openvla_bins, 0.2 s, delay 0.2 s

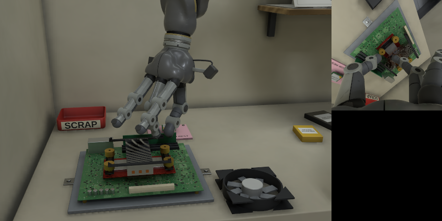R -6 38 765, -16 98 10, -54 -1 -84, 28, tips 0 -26 176, 30 123 158, 0 25 178, -30 122 159. Base. Camera 398, 0 -94 -34

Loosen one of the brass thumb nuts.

129 134 130 128 135 130 47 128 128 128 128 128 128 128 128 128 128 128 128 128 128 128
